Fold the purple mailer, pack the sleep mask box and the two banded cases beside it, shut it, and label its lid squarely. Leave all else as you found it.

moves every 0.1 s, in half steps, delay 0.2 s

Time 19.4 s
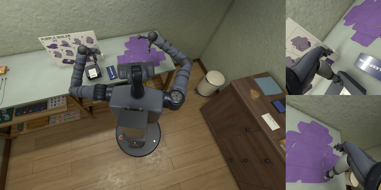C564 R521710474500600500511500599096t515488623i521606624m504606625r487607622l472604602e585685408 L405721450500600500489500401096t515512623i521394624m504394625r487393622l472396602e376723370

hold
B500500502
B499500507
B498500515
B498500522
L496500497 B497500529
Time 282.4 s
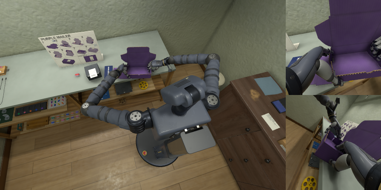C564 R524745435457590499410457499005t517537623i525557623m504558623r487561620l474566609e629675407 L472740429553582521522510403096t515514622i521395624m503392624r488392621l472394601e419696323

R493498499500502478500 Li484486489m511525502
R492500497501500473500t501538479i491481490r500497499l500496499 Li484486489
R493502499501500471500 Li484486489
R494504501501500469500 Li484486489
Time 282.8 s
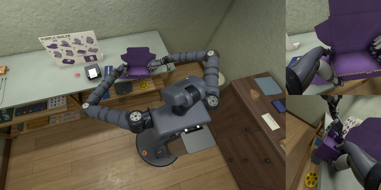C564 R524745436469595499405469499004t518537623i529555624m504557623r488560620l475563609e623667408 L472740429553583521523510403096t515515622i521395624m503392624r488392621l472394601e419696322

R495504503499500470500t505536480i500483492r500497499 Li484486489m511525502
R496506502501500475500e440464491 Li484486489
R496508500500500478500t508536479i503485493l498501501 Li484486489
R496512500500502476500e447482490 Li484486489
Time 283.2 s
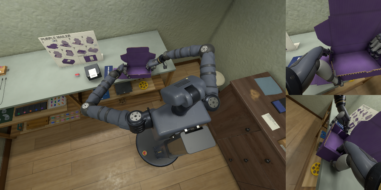C564 R523745436490600499400490499003t512538622i516555623m504557623r488559620l474561608e607653406 L472740429552583521523510403096t515515622i521395624m503392624r488392621l472394601e419697322

R494512501501502475500e449488491 Li484486489m512525502
R496510500500500478500l500499500e457494494 Li483486489
R496508500500500482500e467498496 Li483486489
R498508501499500489500e482504500 Li483486489
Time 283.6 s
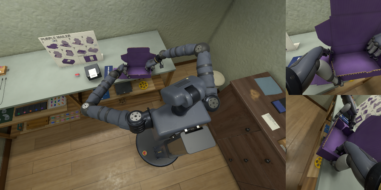C564 R523747436507600500400507499003t513537623i519555622m504556623r488558619l472562609e597649404 L472740429552583521523510403096t515515622i521395624m503392624r488392621l472394601e419697323

R500508500 Li483486489
Li483486489
Rt507538478i501487495l500499500 Li483486489
Li483486489
Li483486489m513525502
Rt504525489i499492497m500496498 Li483486489
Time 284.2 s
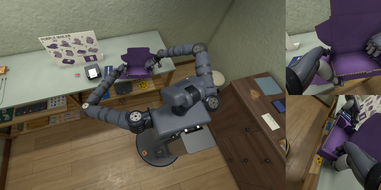C564 R523747436513599500401513499003t514537623i520554622m504556622r488557619l473561609e593649404 L472740429552583521523510403096t515515622i521395624m503392624r488392621l472394601e419696323

Rt500504499i499498500m500499500 Li482486489
Rt500499500i499501500m500501500r500501500l500502500 Li482486489
Rt500498500i500502500m500503501r500503500l500504500 Li482486489
Rt500498499i500504500m500504500r500505500l500505500 Li482486489
Rt500495500i500506501m500505501r500506501l500505500 Li482486489
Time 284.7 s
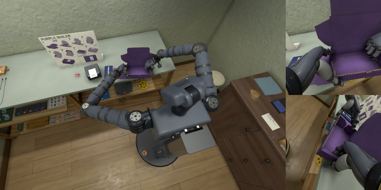C564 R523747436513599500401513499007t513534624i520555623m504557622r488558619l473561609e593649404 L472740429552583521523510403096t515515622i521395624m503392624r488392621l472394601e419697323

Rt501494500i501511502m500505501l500504500 Li482486488
Rt501496501i501513503m500504502r500503502 Li482486488
R500498500i501513503m500503502r500502501 Li482486488
R500488500t501500501i501511502m500502501 Li482486488
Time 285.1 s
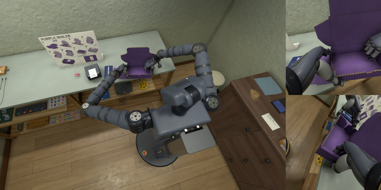C564 R523747436513599500401513499019t514528623i520563624m504562624r488564620l473567609e593649404 L472740429552583521522510403096t515515622i521395624m503392624r488392621l472394601e419697323

R502470499500500504500m500502500r500501501e526490499 Li482486488
R507446497501500520500e575496504 Li482486488
R514434498501500526500e597502505 Li482486489m513524501
R518438500499500516500i500499500e572498499 Li483487489
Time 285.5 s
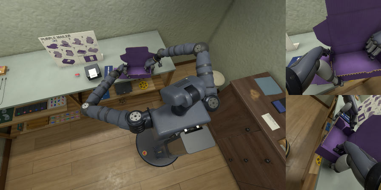C564 R523743435510599500401510499027t515528624i521574626m504565625r488566622l472568609e595648404 L472740429553582521522510403096t515515622i521395624m503392625r488392621l472394601e419696323

R517452499i500493500e544492495 Li484487489
R518474496500500500500i499491500e532492493 Lt500499501i484487489m512522500
R518492496e525500497 Li484487489
R515510499i500496499l500498501e517510503 Li483487489m511521499
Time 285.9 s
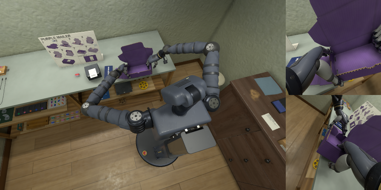C564 R526731435500600500400500499026t515528625i522571626m504566625r488566622l472569609e611647404 L473740429553582520521510403096t516515622i520394624m505394626r488392621l472394601e419696323

R510520502i500497499e512516506 Lt498497501i482487489
R505522502i500497499r499500499 Lt498496501i482487489m510520499
R501522502r499499499l500497500 Lt497496501i481487489m509520499
R502518499m499499501 Lt497496501i481487489
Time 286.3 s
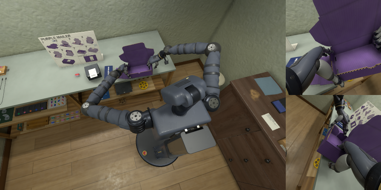C564 R528733435500600500400501498024t515528625i521566625m504567625r488567622l472570610e614648404 L474740429553582520521510403096t516516622i522394624m507393625r488392621l472394601e419697323

R503516501i500498500l501497500 Li480487489m509519500
R503514501 Li480487489m509519500
R503512501l501497499 Li480487489m508519500
Rm500499499r501499500 Li480488489m508518500
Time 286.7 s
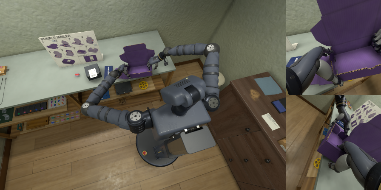C564 R528736435500600500400500499023t515528625i521566625m503566626r487567622l472569610e614650405 L473740429553582520521510403096t514514622i522394624m506393625r488392621l472394601e419697323

Lt500498500i479488488
Rr501498500 Li480488488
Rm501499499 Lt500499500i480488488
R501506497t500505500m501499500r500499500l500499500 Li480488488m508517500
R500516496500504500500i500499500r499500500l500500501 Lt500501500i480488488m507517500
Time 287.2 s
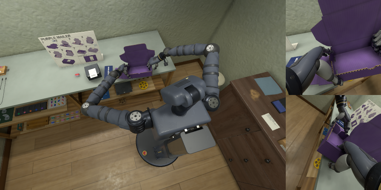C564 R528737435500600500400500499023t515528625i521565626m503566625r488567622l473568609e613651405 L473740429553582520521510403096t514512622i522394624m506393624r488392621l472394601e419697323

R499528494500506500500t500505500m499500500l500501500 Li480488489
R500534496t500505500m499500500 Li480488489m508517501
R501536497t500505500 Li481488489m508516501
R500534500t500505500m501500500r501500500 Li481487489
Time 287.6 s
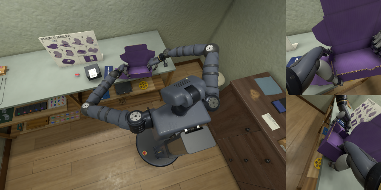C564 R528740434500600500400500501018t515532625i521565626m504566626r487567622l473569610e613652405 L473740429553582520521510403096t515514622i521394624m504393624r488392621l472394601e419697323

R498528501498500496500t500505500 Li481487489m509517502
R496518500499500489500t500505500 Lt501500500i481487488
R495510498499500485500t500505500 Li481487488
R496506500500500482500t500507497i500494498m500497499r500498499 Li481487488
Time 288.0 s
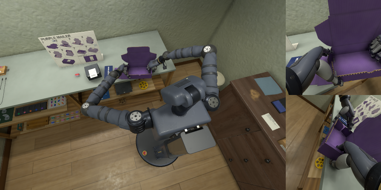C564 R528746434500600500400500501013t515538625i521566626m504566626r488567622l473569609e611655407 L473740429553582520521510403096t515514622i521394624m503392623r488392621l472394601e419697323

R496504502500500482500t502520490i499486496m500493498r500497499l500499500e464486495 Li481487488
Rt505533479i499478492m500489495r500495498l500498500 Li481487488m510517503
Rt506538474i499476490m500488495r500495499 Li481487488
Rt506537475l500498500 Lt500499500i481487488m511518503
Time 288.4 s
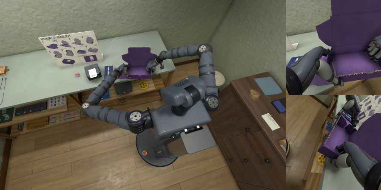C564 R527748434513599500401513501006t515544623i521564625m504565625r488566621l473569609e603652406 L473740429553582520521510403096t516514622i521395624m503391623r488392621l472394601e419697323

R502502499l500498500 Li481487489
Rr500495498l500498500 Lt500498501i481487489
Rt506536476l500498500 Li481487489
L498500501t500504497i480480482m512511500r500493496l500495496
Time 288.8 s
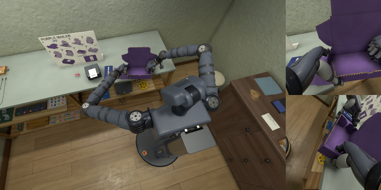C564 R527747434513599500401513501003t515545623i521563625m504564625r488565621l473566609e602652406 L473740429553582520521510403096t516513622i521395624m503391624r488392621l472394601e419696323

Rl500498500 L501496502i480479481m512509499
L504490500t500503497i480479481m512509499
L506482499t499504498i480482482m513511500
Rl500498500 L506472499i480484483l499496497
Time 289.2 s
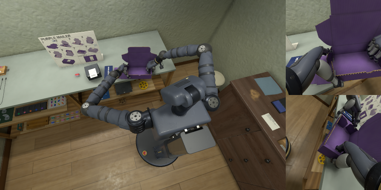C564 R527747434513599500401513501003t515545623i521563625m504564625r487564621l473564609e602652406 L474740429553582519521509403096t516517620i520390622m503386621r488386617l473392600e419697323

L506464499t500503499i481486484m513514502
L504456498i481486484
Rr501497500l500498500 L502444499i481486484
L497444488504498505500i481486484m513516503
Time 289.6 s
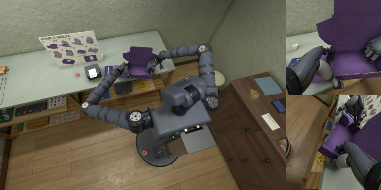C564 R527747434513599500401513501004t516544623i521563625m504563624r487563620l473562609e602652406 L475735428553582519521509403096t515520618i521387621m503383619r488385617l472390598e419695323

L487468464510494517500i481485484m513517504l500498498
Rt506538475l500498500 L480490445514490529500i482484484m513518504
Ri498480492m500491497 L481498436515490533500i484484483m512522504
L481502436516490534500i488484484m509525504l499497498
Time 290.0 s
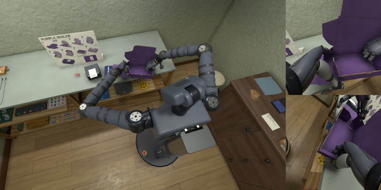C564 R527747434512599500401512500004t515542623i521561624m504563624r488564621l473562609e603652406 L474728423545586523523514404096t515520618i513390622m507378618r488384616l472390598e417692320

Ri499483493m500492498l499494499 L479504437517490536500i490483484m508526504
L478502435517488536500i491482484m506527504
Rt512541474i502486494r499494499l497492498 L475500434517488536500i493480484m503527504
L473500433517486536500i494479483m500528503
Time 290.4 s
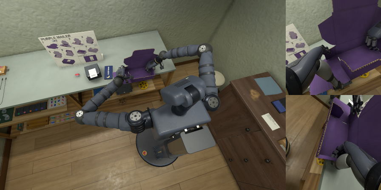C564 R526747433511599502401511498005t511540624i519558624m504563624r489569621l475569610e603652406 L470730410521592534522529407096t515520618i512395623m513379619r488384616l472388597e415692308

Rt512542474i500483492m500489496r499495499l497492499 L473500433520486537500i496477483m498528503
Ri499485494r499495499l496493500 L478500444517488532500i499479486m496524503
Rt507539475i499478490m501489495r500497499l500498500 L493504470508494516500i506486497m491506503
Li508490500m491502503
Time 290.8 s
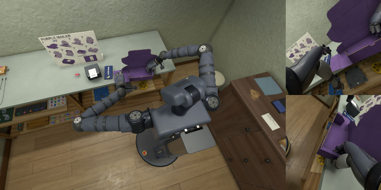C564 R527748434512599501401512499003t513543623i520560624m504563624r488566621l474565609e604653406 L464731396494589545519545413096t515520618i511396619m516385618r488384616l472387596e414691297

L500504500m493502502
Rr500498500l501499500 Li505493499
Li503497499m497501500
Lm498500500
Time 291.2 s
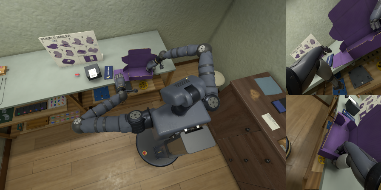C564 R527748434513599499401513501003t510543623i516560623m504562624r488565620l473565609e603652406 L464731394489588546519547414096t515521618i519388620m506384620r488384616l472387596e414691295

Li501500500
Lt500499501i500501501m500501501
Rt510539475i503477490r500497500l501500500 Lt500496503i500505503m500504502r500502501l500501501
Lt500493505i500507505m500507504r500505503l500504503
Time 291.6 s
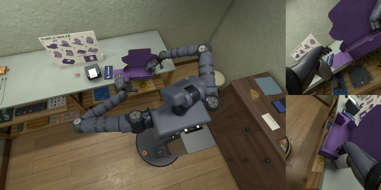C564 R527748434513599499401513501003t510543623i517560623m505562624r488565621l474565609e602652406 L464731394489588546519547414096t515521618i521386619m504385620r488384616l472387596e414691295

Lt500492504i500507504m500507504r500507504l500506505
Rt507539475i498478490r500496499l498499500 Lt500495502m500505503r500507504l500507505
hold
hold
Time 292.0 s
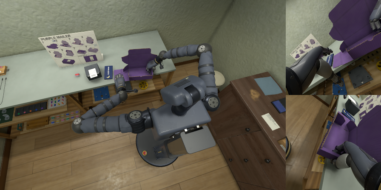C564 R527748434513599500401513501003t513542623i523559624m505562624r488565621l475565609e602652406 L464731394489588546519547414096t515514622i521393623m504392624r488390620l472392600e414691295

Rt506539475l500498499
R503500501
R509498505500498500500
R517498507500494500500e525516506
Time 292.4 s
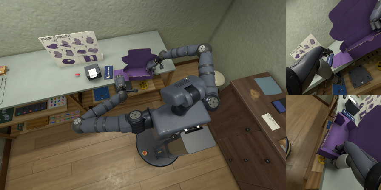C564 R527748434513599500401513501003t512542623i523559624m505562624r488564621l473565609e602652406 L464731394489588546519547414096t515512623i521394624m504393625r488394622l472396602e414691295

R523498511500490500500t505539475m499490496r501496499l501499500e535526508
R529500515500488500500e539530508
R532500516502486499500e538528506
R531500514502486499500i497478489l501500500e531526505
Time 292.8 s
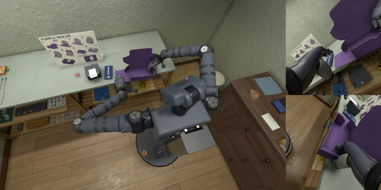C564 R531747436513599500401513496003t512542623i523559624m504562624r488564621l474565609e607655407 L464731394489588546519547414096t515512623i521394624m504393625r488394622l472396602e414691295

R528500511499488498500e521520503
R520500508499490498500e512510501
R509500505t507538476i503478490l498500500
hold
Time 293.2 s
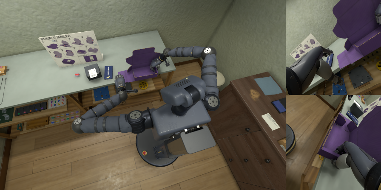C564 R537747439514599502402514487003t510542623i517560623m503562624r488564621l475565609e614661408 L464731394489588546519547414096t515512623i521394624m504393625r488394622l472396602e414691295

R500500500
hold
hold
Rt504525488i503485495m501494498r500498499l500499500
Rt500504499i501498500m500499500r500499500l500499500
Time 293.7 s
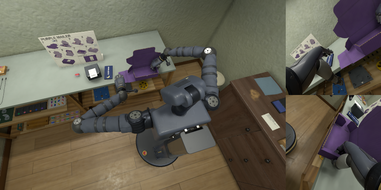C564 R538747439514599502402514485003t509543623i516560623m503562624r488564621l473565609e615661408 L464731394489588546519547414096t515512623i521394624m504393625r488394622l472396602e414691295

Rt500499500i500501500m500501500r500501500l500501500
Rt500498500i499502500m500503500r500503500l500504500
Rt500498500i499504500m500504500r500504500l500505500
Rt501493500i499507500m500506500r500506500l500506500
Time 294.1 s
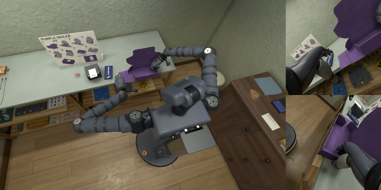C564 R538748439514599502402514485006t509540624i517560624m503563624r488564621l473564609e615661408 L464731394489588546519547414096t515512623i521394624m504393625r488394622l472396602e414691295

Rt504487500i502506501m500503501r500503500l500503500
Rt505490501i504503501m501500501r499499500l499500500
Rt504494501i503499501
Ri503498500
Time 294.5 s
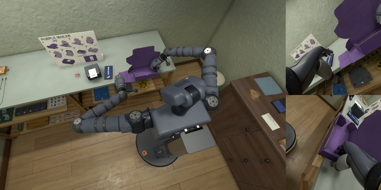C564 R538748439514599502402514485020t510533624i516567624m503569624r488570621l473571609e615661408 L464731394489588546519547414096t515512623i521394624m504393625r488394622l472396602e414691295

Rt502500500i502499500
hold
Rt501500500
hold
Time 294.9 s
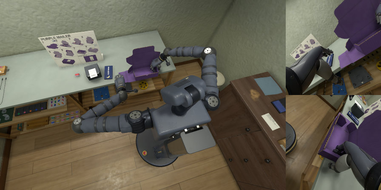C564 R538748439514599502402514485024t514527624i521566625m504567625r487567621l472569609e615661408 L464731394489588546519547414096t515512623i521394624m504393625r488394622l472396602e414691295

hold
R497494499499492507500
R494484501498486514500
R497464504497490517500
R504446503495496518500
R504432503497498512500
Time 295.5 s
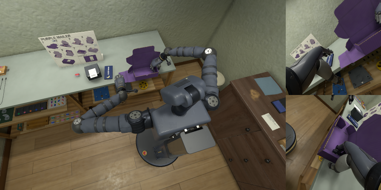C564 R537746439509600502402509480024t515527624i521566625m504567625r487567621l472569609e617663408 L464731394489588546519547414096t515512623i521394624m504393625r488394622l472396602e414691295

R505430502
R518452500
R528480502
R521504503
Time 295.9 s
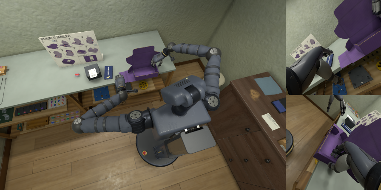C564 R538733440500600500402500478024t515527624i521566625m504567625r487567621l472569609e623660406 L464731394489588546519547414096t515512623i521394624m504393625r488394622l472396602e414691295

R509516500
R502524499
R498524501
R500526500
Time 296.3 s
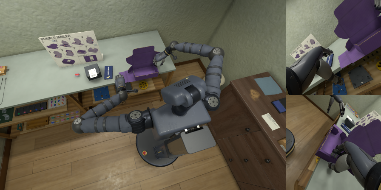C564 R542732440500600500403500478024t515527624i521566625m504567625r487567621l472569609e626660405 L464731394489588546519547414096t515512623i521394624m504393625r488394622l472396602e414691295

R503530501i500503502
R505532502499500498500
R505534502i500505502m500503502
Ri500506503m500504502
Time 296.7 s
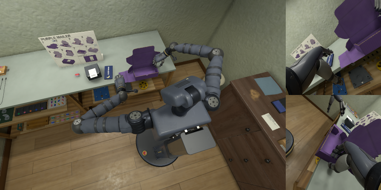C564 R541733440498600500402499478022t515527624i521563624m504564624r487567621l472569609e626662406 L464731393489588546519548414096t515512623i521394624m504393625r488394622l472396602e414691295

R506536504i500508503
Ri500509503m499505502
Ri500510503m499505502
R506534504t500496500i500514503m499509502r500504500l500503500
R506522504t500489500i500524502m500518502r500511500l501510500
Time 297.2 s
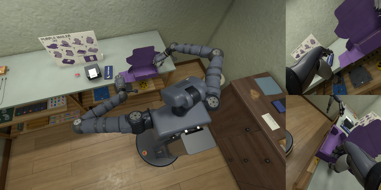C564 R541733440497600500402497478022t515527624i521562624m504565625r487567621l472569609e626662406 L464731393489588546519548414096t515512623i521394624m504393625r488394622l472396602e414691295

R505508502i499527501m500514500
R501492502i499521499m501504499l500507500
R497468499502502499500i500498499m500498499
R499468494501506506500i501491500m500497500
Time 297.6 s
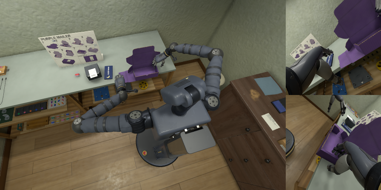C564 R542734440499600499402499478051t515517625i520586626m504581626r487577621l473579609e626662406 L464731394489588546519547414096t515512623i521394624m504393625r488394622l472396602e414691295

R501476493500512513500i501491500m500498500
R501482493499518521500i500495500
R500486491499522525500
R499488489498524528500
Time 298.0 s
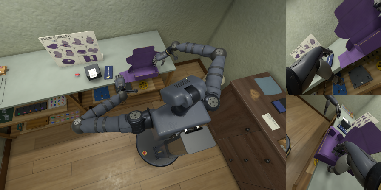C564 R541727439490600500401490486047t515516624i521579625m504578626r487578621l472580609e632660403 L464731394489588546519547414096t515512623i521394624m504393625r488394622l472396602e414691295

R499490489498524528500
R498490490499526525500
R495490489499528521500
R493494490499530512500
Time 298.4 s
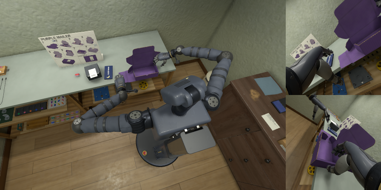C564 R540725437473596501404473503047t515516624i521578625m504578626r487578621l472580609e641663401 L464731394489588546519547414096t515512623i521394624m504393625r488394622l472396602e414691295

R489500492500534504500
R487500491500536500500
R489498492500534500500
R491496495503528501500e455432488
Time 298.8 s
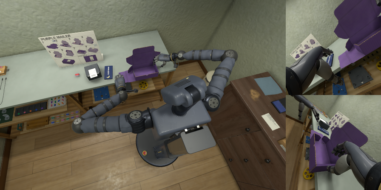C564 R538724435467594509410465526047t515516624i521578625m504578626r487578621l472580609e643657398 L464731394489588546519547414096t515512623i521394624m504393625r488394622l472396602e414691295

R495500498502522499500e473468495
R499504498499518498500
R498502496499516498500
R493500494500522500500e472478498
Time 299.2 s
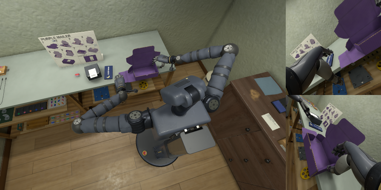C564 R536724435469594516417465543047t515516624i521578625m504578626r487578621l472580609e634643395 L464731394489588546519547414096t515512623i521394624m504393625r488394622l472396602e414691295

R488498493500532500500e467480500
R480500494496534495500e445470500
R469502495489530490500e415456494
R458502496485528487500e394450486
